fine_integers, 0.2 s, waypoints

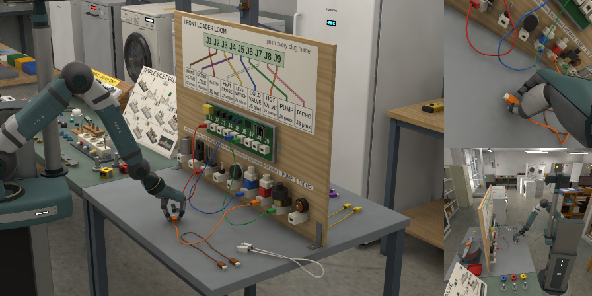R 41 544 16, -10 3 -99, 13 99 1, 6, tips 17 33 124, 15 62 125, 7 44 66. Base. Camera 2051 -31 995, -88 33 -33, 35 94 -1
4075,54444,1564,-2040,-30334,-279,570,1745,3271,12416,1530,6233,12505,673,4449,6613,0,0,0

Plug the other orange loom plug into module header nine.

4090,54795,1578,-4252,-28885,-650,0,1789,3658,12316,1532,5903,12416,665,4461,6585,3,0,-1
